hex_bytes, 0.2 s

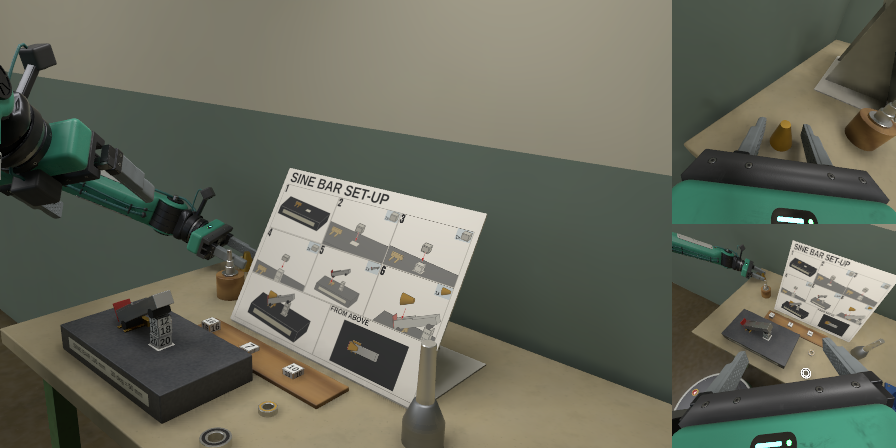R -269 195 710, 28 63 72, 96 -23 -17, 110. L -188 497 1334, 88 37 -29, -31 0 -95, 52. Base. Camera 1343, 1 30 96, 100 -2 0

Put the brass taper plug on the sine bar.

8008008008008008000007FA7FF802800800800DD7800800800
